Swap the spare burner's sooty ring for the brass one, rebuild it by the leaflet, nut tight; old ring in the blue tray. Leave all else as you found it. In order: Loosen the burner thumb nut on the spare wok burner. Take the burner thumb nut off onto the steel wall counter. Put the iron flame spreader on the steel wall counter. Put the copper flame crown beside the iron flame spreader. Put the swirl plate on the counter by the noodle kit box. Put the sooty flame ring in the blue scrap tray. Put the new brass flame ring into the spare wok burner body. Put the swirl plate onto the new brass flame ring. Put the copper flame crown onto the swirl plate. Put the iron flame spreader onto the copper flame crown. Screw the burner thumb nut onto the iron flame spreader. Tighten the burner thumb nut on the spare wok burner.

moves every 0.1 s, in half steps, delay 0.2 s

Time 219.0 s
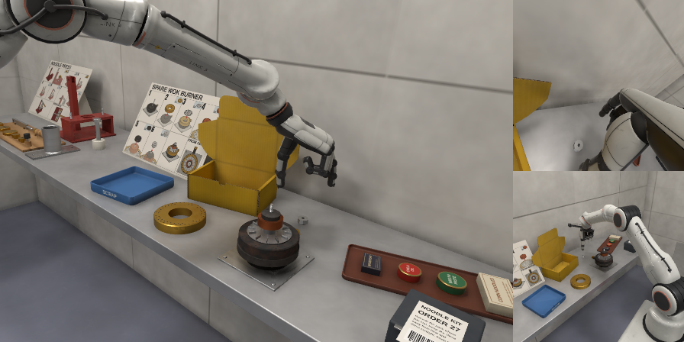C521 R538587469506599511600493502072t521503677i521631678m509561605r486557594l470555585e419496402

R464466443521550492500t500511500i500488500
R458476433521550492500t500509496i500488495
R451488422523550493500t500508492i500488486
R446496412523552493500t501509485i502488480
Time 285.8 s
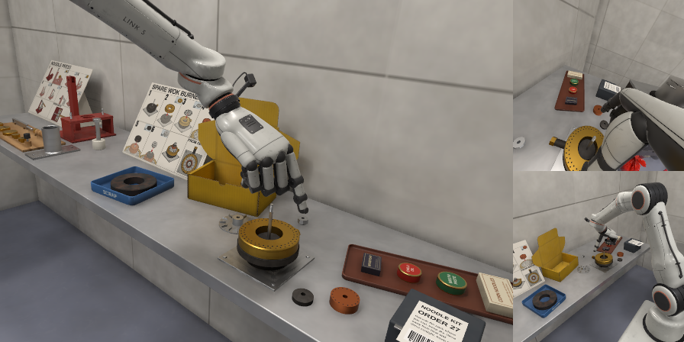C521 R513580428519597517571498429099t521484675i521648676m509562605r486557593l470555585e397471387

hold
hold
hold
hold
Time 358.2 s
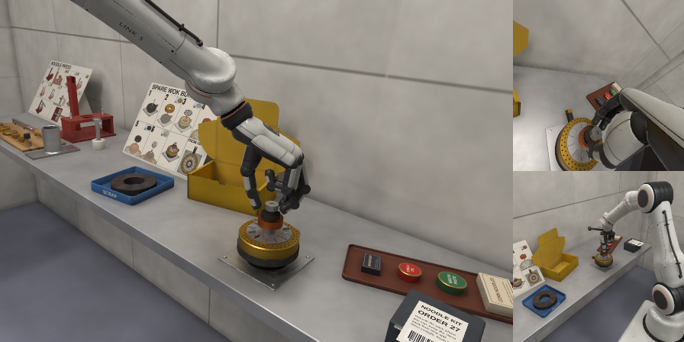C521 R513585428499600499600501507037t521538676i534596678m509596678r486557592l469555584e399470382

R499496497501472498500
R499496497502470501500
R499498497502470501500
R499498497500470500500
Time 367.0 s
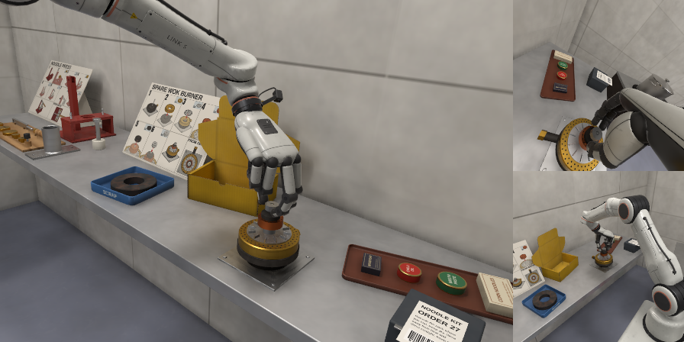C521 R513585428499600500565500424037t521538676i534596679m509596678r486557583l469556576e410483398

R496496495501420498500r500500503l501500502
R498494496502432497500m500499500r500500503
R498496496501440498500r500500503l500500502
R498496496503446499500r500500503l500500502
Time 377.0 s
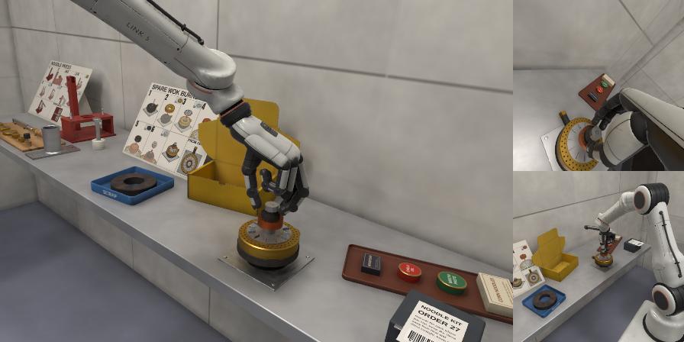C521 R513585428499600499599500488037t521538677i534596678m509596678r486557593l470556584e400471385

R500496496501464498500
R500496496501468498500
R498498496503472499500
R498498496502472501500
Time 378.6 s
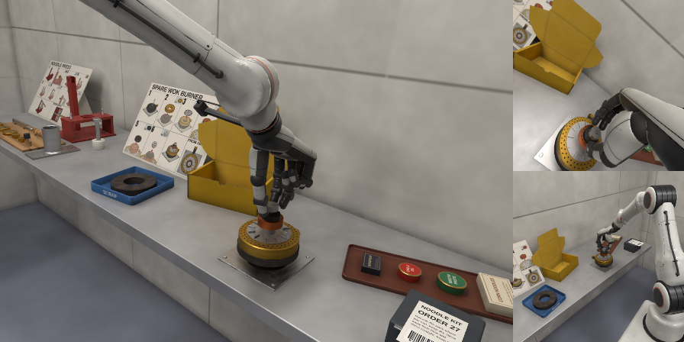C521 R513585427501600499548500588037t521538677i534596678m509596678r486557594l470555584e410475374

R500500500501418503500
R498500499501418503500
R497500501500422504500
R497500501500426504500
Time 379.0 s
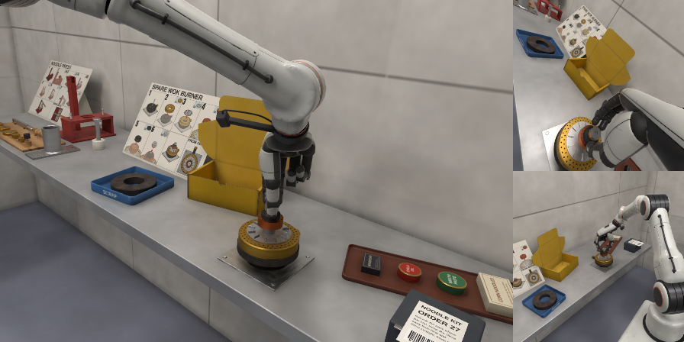C521 R514585427502600500499500600037t521538677i534596678m509596678r486557594l470555584e420484375

R497500501498434503500
R497500501498444503500
R496500500498464503500
hold
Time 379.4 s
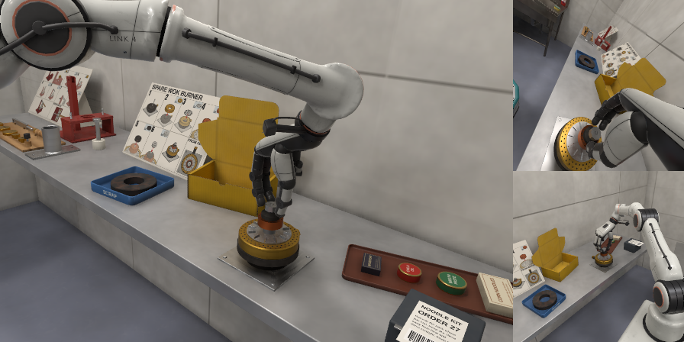C521 R514585428502600501448500585037t521538677i534596678m509596678r486557594l470555584e433502379

hold
hold
hold
hold
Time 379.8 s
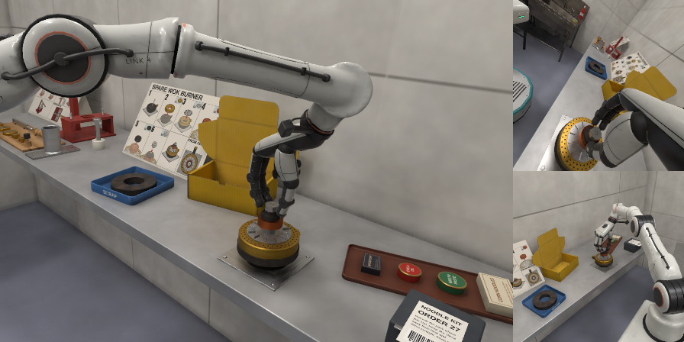C521 R514585428501600500439500579037t521538677i534596678m509596678r486557594l470555584e437511381

Rt500505500i500495500m500496500
Rt500506500
Rt500506500i500494500m500496500
Rt500505500i500494500m500496500
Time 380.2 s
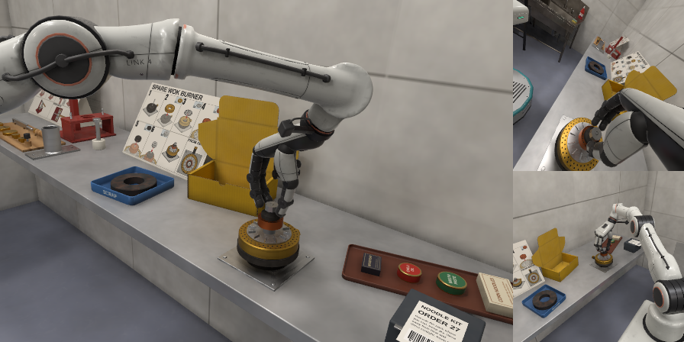C521 R514585428500600500439500579031t521540677i534593678m509593678r486557594l470555584e437511381

Rt500505500i500494500m500496500
Rt500500499i500497499m500495500
Rt500504499i499497499m500499500
Rt501513496i499494498m500497498r500500497l500500498
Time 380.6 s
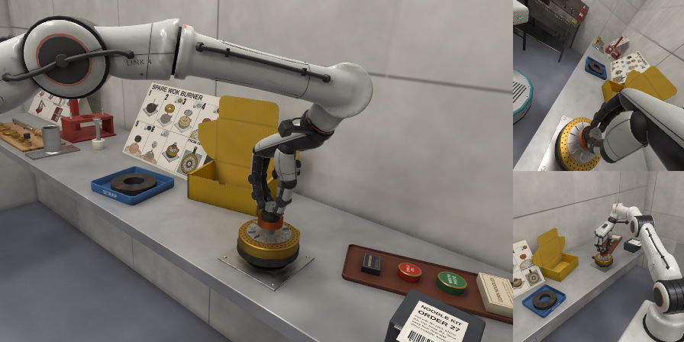C521 R514585428500600500439500579022t521544677i534587679m509588678r486557594l470555584e437511381

Rt502521494i498490497m500493496r500500496l500500496
Rt502524492i498488496m499490496r500500496l501501496
R497496501500508500500t502523493r500500496l501501496
R497496501500530500500r500500496l501501497
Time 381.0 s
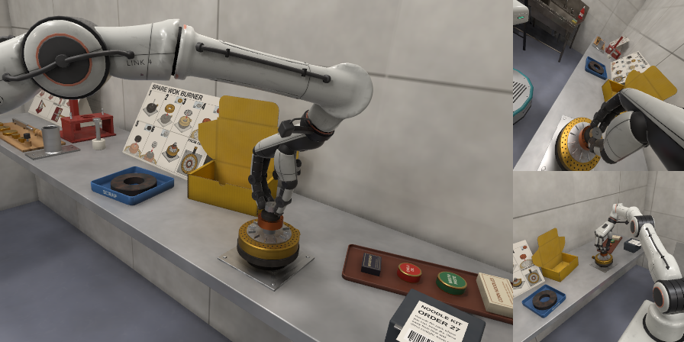C521 R514585427500600500439500579020t521546676i534587678m509588677r486557591l470556581e437511381

R497496501500550500500r500501496l500501497
R497496498501564498500m500492497r500501496l500501497
R497496498502572497500
R497496498502578497500r499501496l500501497
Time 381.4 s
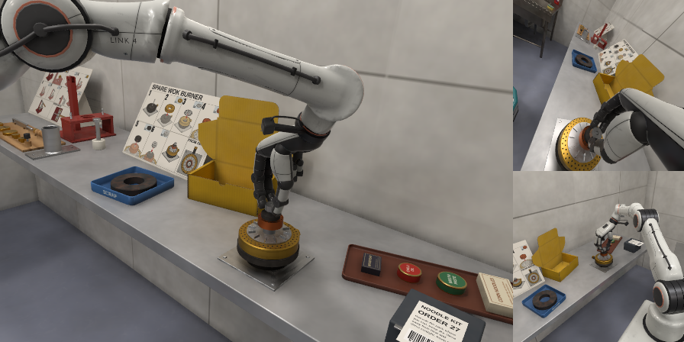C521 R513585427499600499462501593019t521547676i534586678m508587677r486558586l470557577e434503379

R497496498502582497500
R497494498502584497500
R497494498500578496500r500502498l500501498
R497494498500570496500
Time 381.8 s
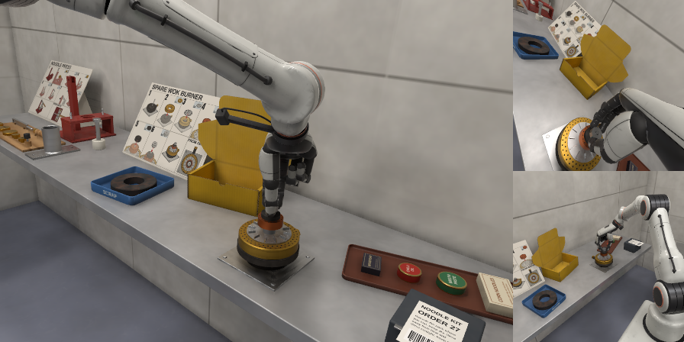C521 R513585427498600499521501598019t521547676i534586678m508587677r486559581l469559574e420484375

R497494498500564496500
R497494498500552496500
R499494497499538497500
R499496497498532496500
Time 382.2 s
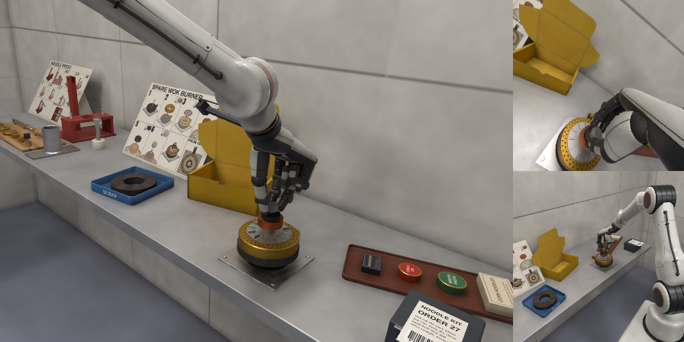C521 R513585427499600501570500571019t521547676i534587678m509588678r486560580l469559572e406472375

R498494499498532496500
R498494499499532497500
R499494497498530499500
R499494497498530499500
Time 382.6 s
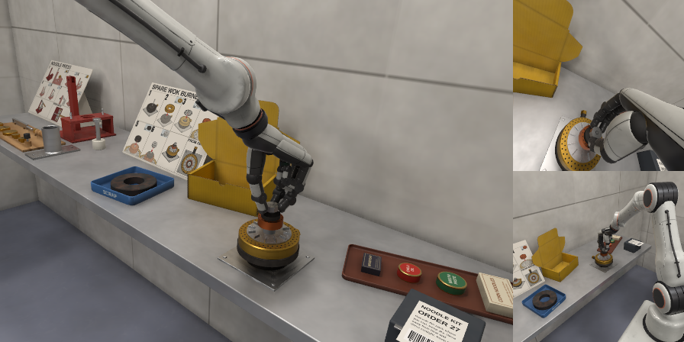C521 R513585427499600500585500552019t521547676i534587678m509588678r486560580l469559572e402470377

R498496499500530500500
R498494499500530500500
R498494499498530499500
R498496499498530499500t502521493i497487496m500490496r500501499
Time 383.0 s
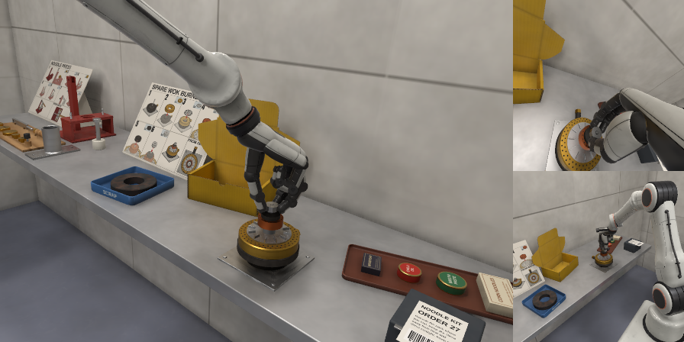C521 R513585427499600501594501534019t522547676i534587678m509588678r486560580l469559572e400469378

R498496499500530500500
R498496499500530500500
R497496501498538499500
R497496501498550499500
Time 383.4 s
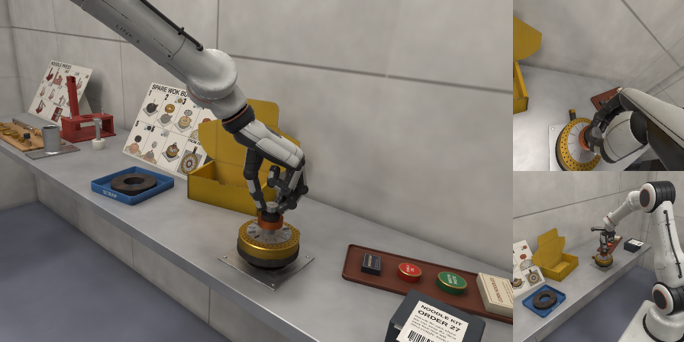C521 R513585427499600501600501509019t522547676i534587678m509588678r486561579l469559572e399469381

R497496501500558500500
R500496500500564500500
R500496500499576502500
R499496502497586501500
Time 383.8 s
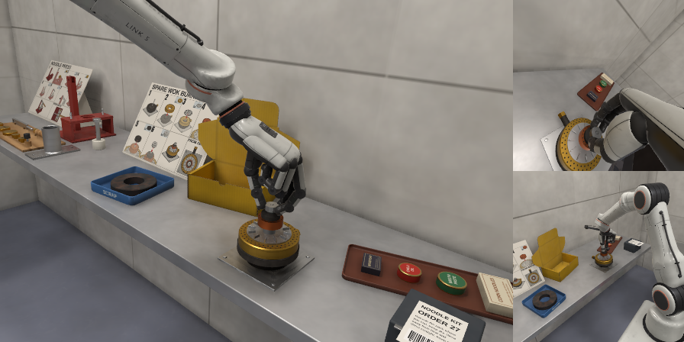C521 R513585428500600501596500473019t522547676i534587678m509588677r486561579l469559572e399471385

R499496502497588501500
R499498502499588502500
R499498502501584503500
R499498502500576504500
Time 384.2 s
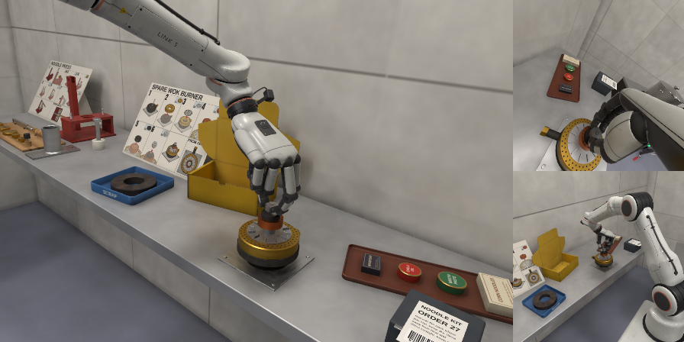C521 R513585428501600500554500416019t521547676i534586678m509588677r486561579l469559572e410484398

R499498502500570504500
R499498502501566503500
R497498501501560503500
R497498501501540503500
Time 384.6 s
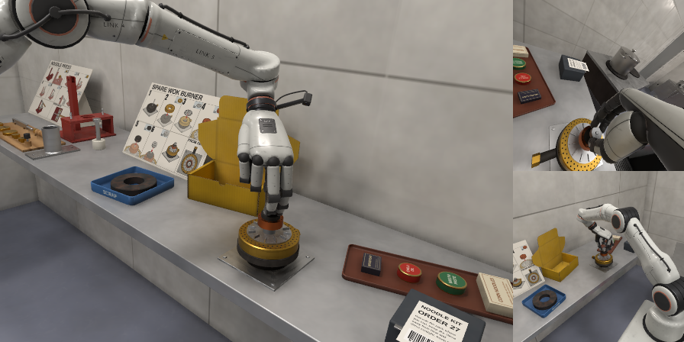C521 R514585428501600499501499400019t521547676i534587678m509588678r486561579l469559572e422503405

R497498501502518501500
hold
hold
R495498501501492503500t502515496i499491497m500493497
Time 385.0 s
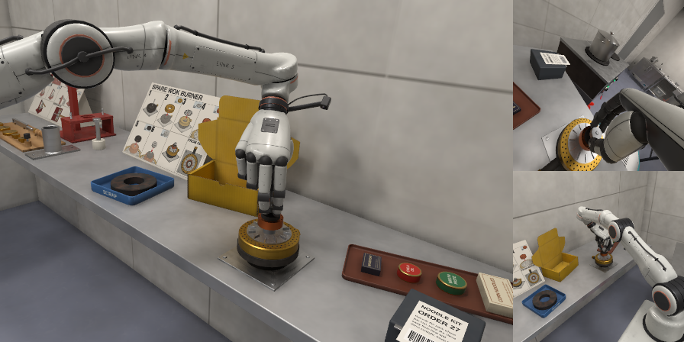C521 R514585428501600499482499402019t521547676i534587678m509588678r486561579l469559572e427512407

R495498501502484501500t501504499i500497499m500498499
R497496501500468500500t499499500i500501500m500501500
R496496500500452500500t499499500i499501500m500501500
R496498500500438500500t499498500i499502500m500502500
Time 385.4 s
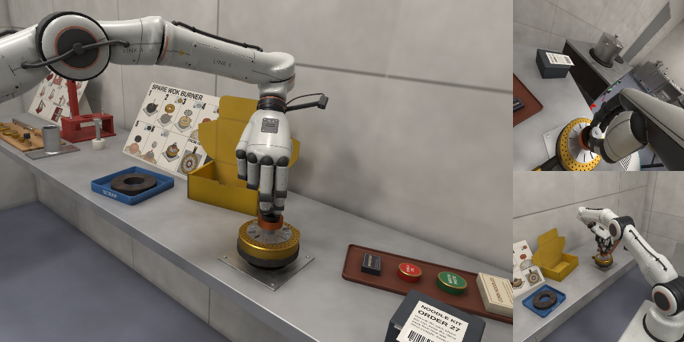C521 R514585428500600500491500400021t521546677i535587678m509589678r486561579l469559572e426509406

R496498500501430498500t500498500i500502500m500502500
R496496500501424498500t500493500i500506500m500506500r500499502l500499502
R494496499501418498500i500506500m500508500r500498506l501498505
R495496497501416498500m500505500r500498505l501497508
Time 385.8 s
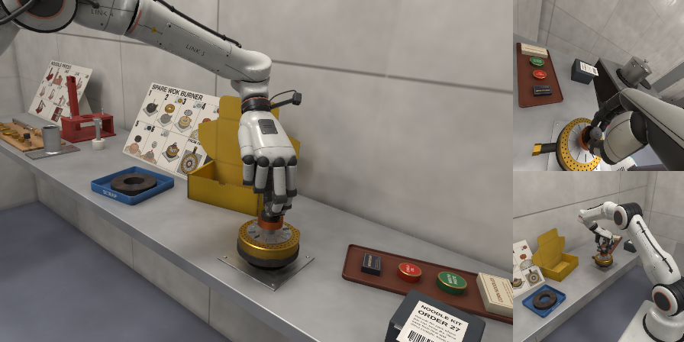C521 R513586428500600500539500408027t521543677i534591679m509592678r486561579l469559572e416492402

R494496494501414498500m500499500r500498509l500499505
R496496495501412498500m500498500l500500502
R495496497501420498500i500499500r500499507l501500502
R496496495501434498500r500500503l501500502
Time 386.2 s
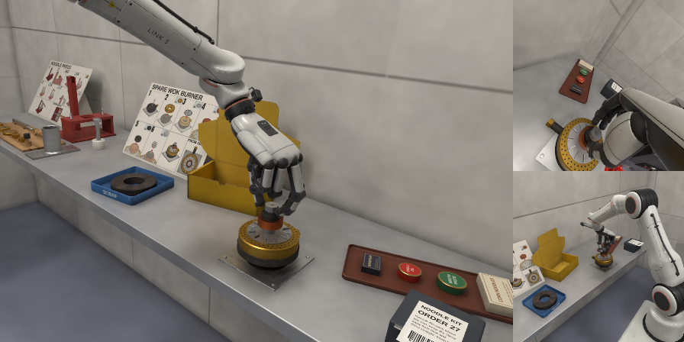C521 R513585428499600499586500450037t521538677i534596679m509596678r486558589l469557579e404477392

R498498496503442499500r500500502l500500502
R498498496503446499500l500500502
R499498495503456499500l500500502
R501496494503466499500
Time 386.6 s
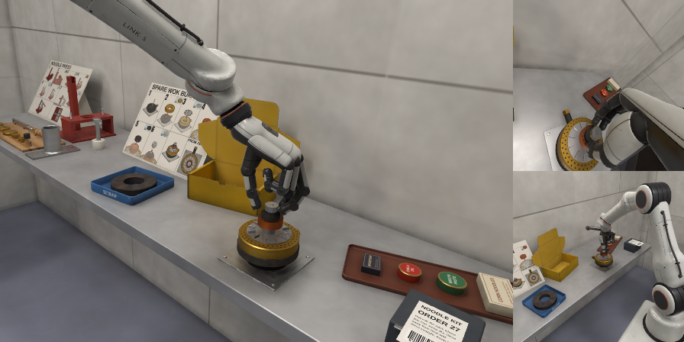C521 R513585428499600499600501498036t521538677i534595678m509596678r486557593l469557582e399470384

R500498496503470499500l501499501
R498500496501470498500l501499501
R499500495501472498500
R500498496502472501500l500500501
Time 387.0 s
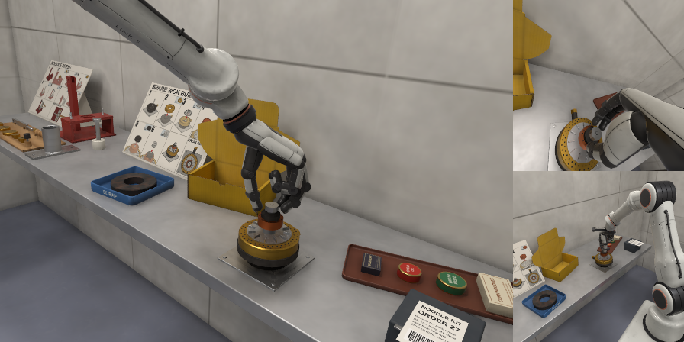C521 R513585428500600499597501525036t521538677i534595678m509596678r486557594l470556584e399469380

R500498496502470501500
R499500497502468501500
R499500497502468501500
R499498497502468501500
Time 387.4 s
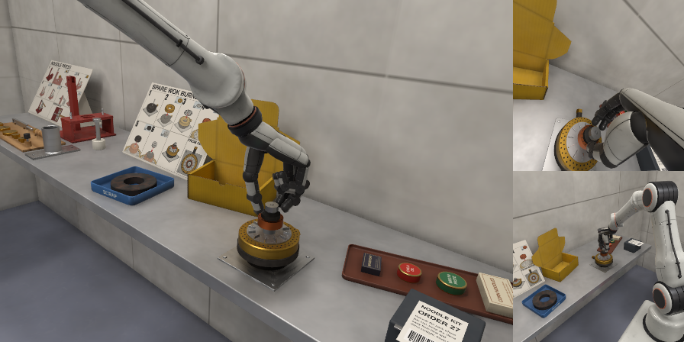C521 R513585427500600499587500549036t521538677i534595678m509596678r486557594l470556585e401470377

R498498499502468501500
R500498500502468501500
R500500500502466501500
R499500497502454501500
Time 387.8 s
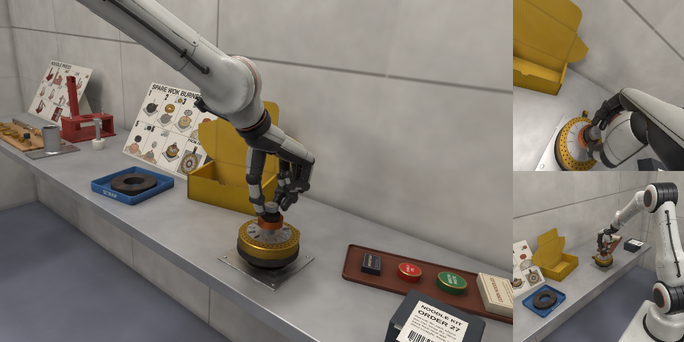C521 R513585427500600499573501569036t521538677i534595678m509596678r486557594l470556585e404472376

R499500497502442501500
R501500498502436501500
R500500500502428501500
R498500499501418503500
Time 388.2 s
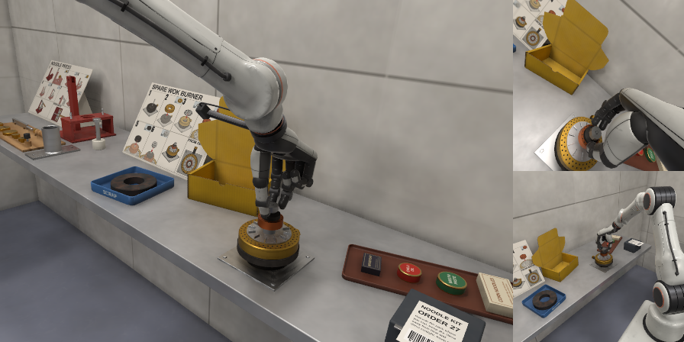C521 R513585427501600499545501589036t521538677i534595678m509596678r486557594l470556585e410475375

R498500499501418503500
R500500500500424504500
R500500500498426503500
R497502501498432503500
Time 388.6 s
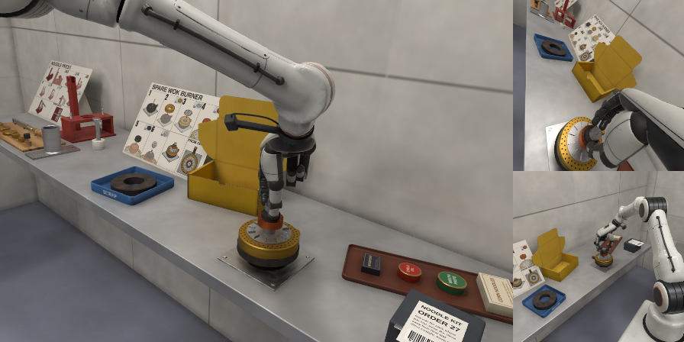C521 R513585427502600500487500599036t521538677i534595678m509596678r486557594l470556585e423487375

R496500502500440504500
R497500501500460504500
R496500500498482503500
hold
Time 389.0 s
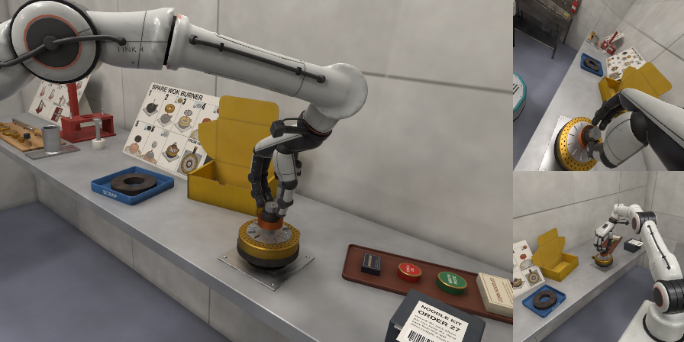C521 R514585428501600501440500580036t521538677i534595678m509596678r486557594l470556585e437510380

hold
hold
hold
R498498499t501504500i500495500m500497500
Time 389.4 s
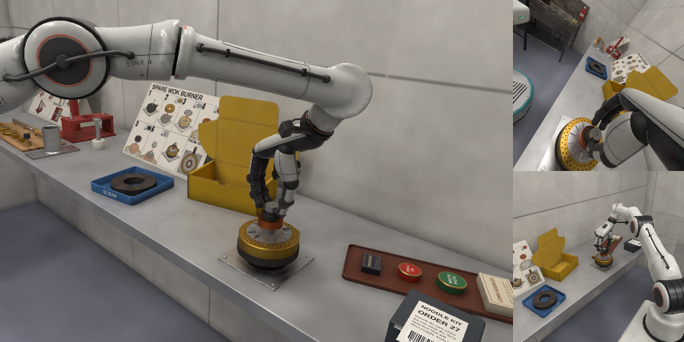C521 R513585428500600500439500579036t521538677i534595678m509596678r486557594l470556585e438512381

Rt501505500i500493500m500495500
Rt500505500i500493499m500495500
Rt500504500i500493499m500495500
Rt500504500i500497500m500495500
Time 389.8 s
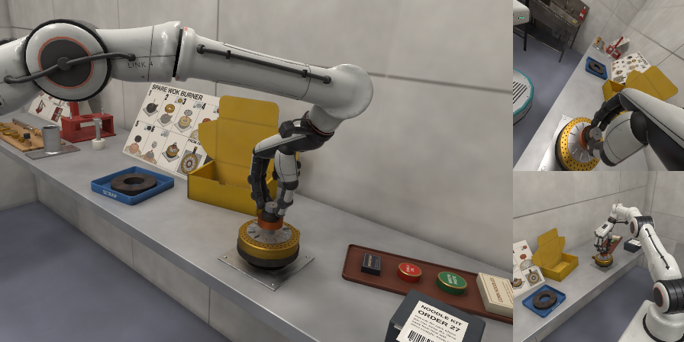C521 R514586428500600500439500579026t521542677i534589678m509591678r486557594l470556585e438512381

Rt500499500i499500500m500495500
Rt500501500i499498500m500499500
Rt501515496i499491497m500495497r500500498l501500498
Rt502525492i498487496m500490495r500500496l501500496
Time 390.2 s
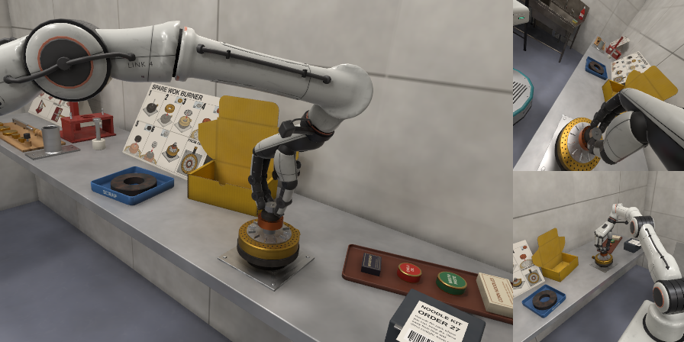C521 R514585428500600500439500579023t521543677i534588678m509588678r486557594l470556585e438512381

Rt502525492i498487496r500500496
R498496499500506500500i498487496m499489496r500500496l501501496
R497496498500526500500r499500496l501501496
R497496498501546498500r499500496
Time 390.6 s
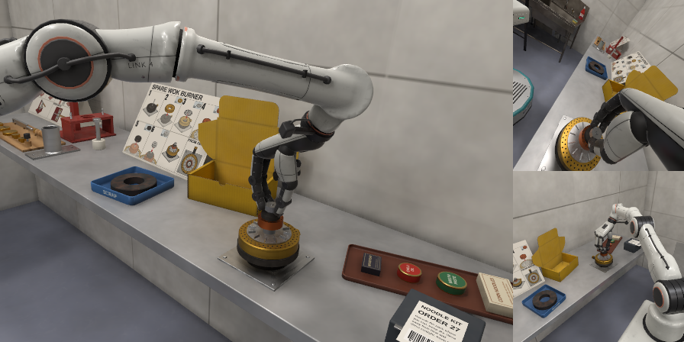C521 R514586428500600500439500579019t521546676i534586678m509587677r486557590l470556581e438512381

R497496498501562498500t503525491i497486495r500501496l500501497
R497496498501572498500t504529490i497485495m500487495r500501496l500501497
R497496498502576497500t505533487i496482493m499485493r500501496l500501497
R497496498502582497500l500501497
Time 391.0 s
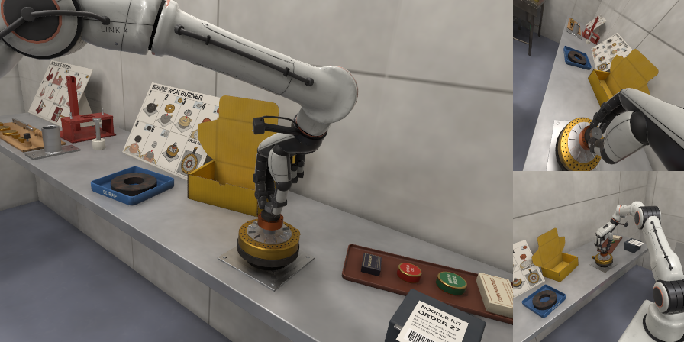C521 R513586428498600499479501598018t521546676i534586678m509587678r486558584l470558575e428494377

R498496496502584497500r499502498
R498496496500580496500
R497494498500572496500
R497494498500568496500t503532488m500485494r500502499
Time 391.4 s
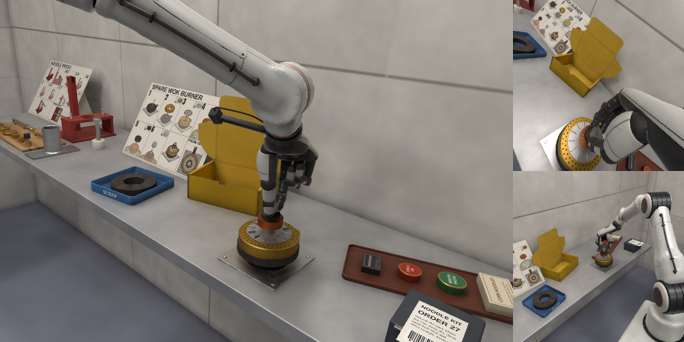C521 R513586427498600500540501592018t522547676i534586678m508586677r486559581l469559573e414478374

R497494498500556496500
R497496498498540496500
R499496497498532496500
R499494497499532497500
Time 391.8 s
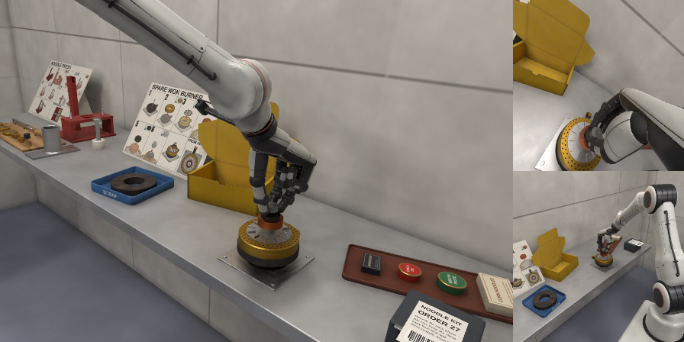C521 R513586428499600501572500570018t521547676i534586678m508587678r486561580l469559572e406473375

R498494496498532499500
R498496499498530499500
R498496499498530499500
R498494499498530499500
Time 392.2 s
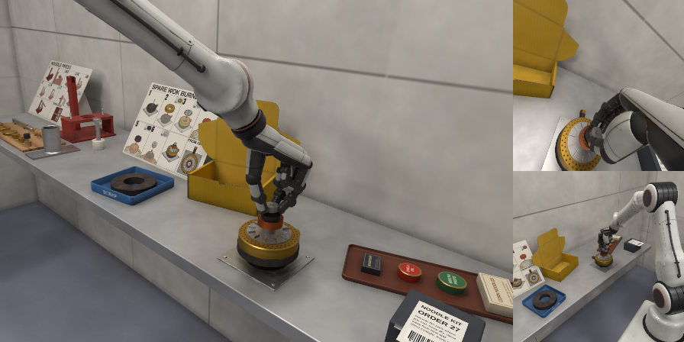C521 R513586428499600501587500550018t522547676i534586678m508587678r486561580l469559572e402470377

R498496499500530500500
R498496499500530500500
R498496499498528499500
R498496499498528499500
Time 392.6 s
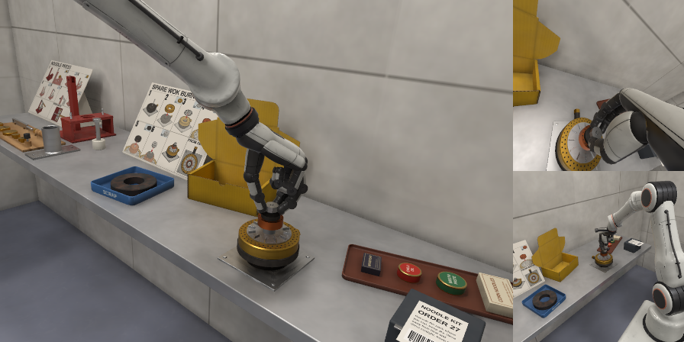C521 R513586428499600501596500529018t521547676i534586678m508587678r486561580l469559572e400470379

R497496498500530500500
R497496501500536500500
R497496501499548502500
R497496501497558501500
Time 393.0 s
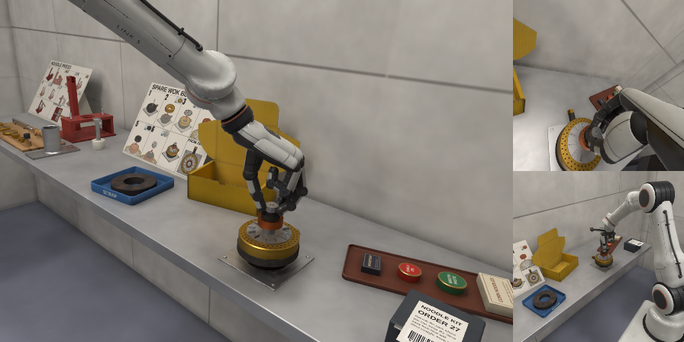C521 R513586428500600501600500503018t521547676i534586678m508587678r486561580l469559572e399470382

R497496501498562499500
R497496501500574500500
R499496502499586502500
R499496502499590502500
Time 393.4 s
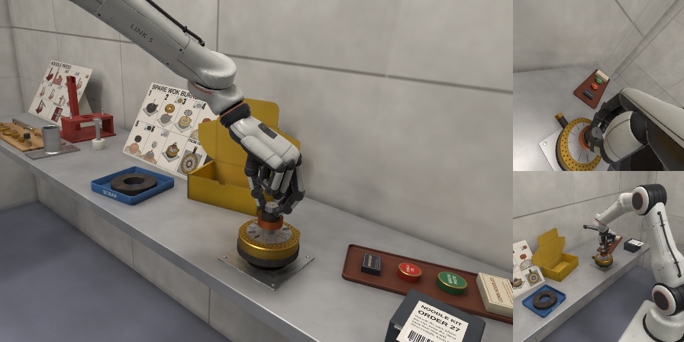C521 R513586428501600501593500463018t521547676i534586678m508587678r486561580l469559572e400472387

R499498502499586502500
R499498502498584503500
R499498502500578504500
R499498502501572503500
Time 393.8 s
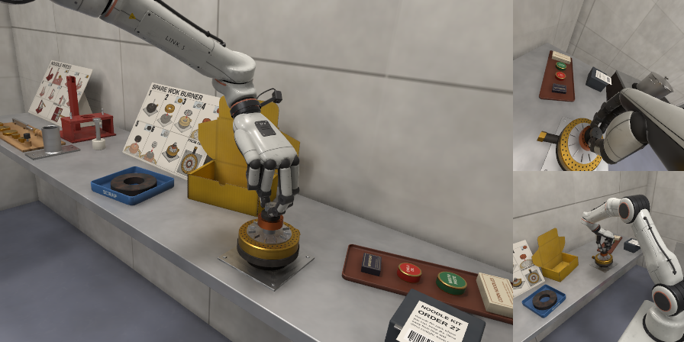C521 R513586428501600500550500414018t521547676i534586678m508587678r486561580l469559572e409483397

R497498501501568503500
R497498501501562503500
R497498501502546501500
R495498501502524501500t506529490i497483494r500501499
